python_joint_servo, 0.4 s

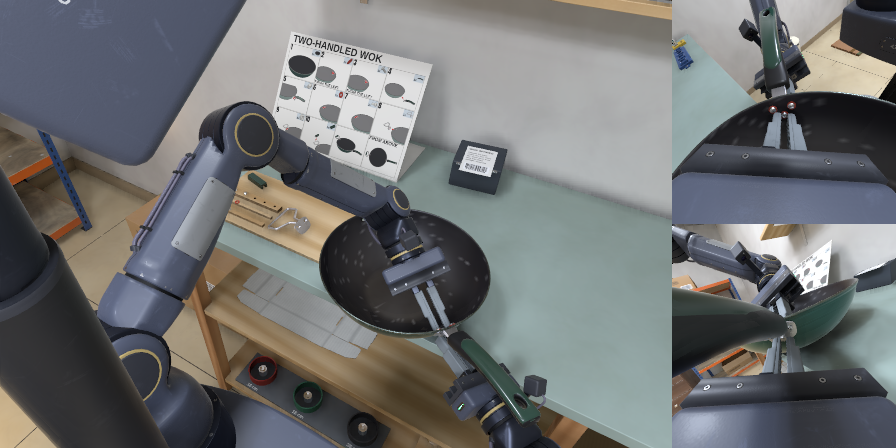R joints 72 72 40 120 63 40 18, 425 -128 55, 54 84 7, 81 -50 -29, 7. L joints -7 63 11 78 29 63 35, 447 -104 68, -44 -72 -53, -67 66 -35, 8. Torso joints 527. Base. Camera -70 -199 746, 64 38 -67, 51 -86 0
right.servo_j([1.248, 1.248, 0.706, 2.095, 1.103, 0.698, 0.310])
right.gripper.move(0.007)
left.servo_j([-0.124, 1.104, 0.200, 1.364, 0.510, 1.103, 0.611])
left.gripper.move(0.008)
torso.move(0.527)
base.move(0.000, 0.000, 0.000)

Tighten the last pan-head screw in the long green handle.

right.servo_j([1.248, 1.248, 0.707, 2.098, 1.105, 0.696, 0.309])
right.gripper.move(0.004)
left.servo_j([-0.249, 1.158, 0.032, 1.219, 0.556, 1.328, 1.234])
left.gripper.move(0.014)
